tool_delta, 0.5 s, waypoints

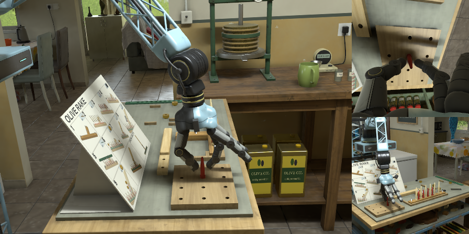R 50 486 952, 10 99 0, 99 -10 -3, 19, tips 0 -23 176, 30 121 160, 0 20 178, -30 123 158. Base. Camera 565, -2 34 94, 100 5 0

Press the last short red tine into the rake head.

R500500501500500500491t500505500i500503497m500495500r500502499 B500500500
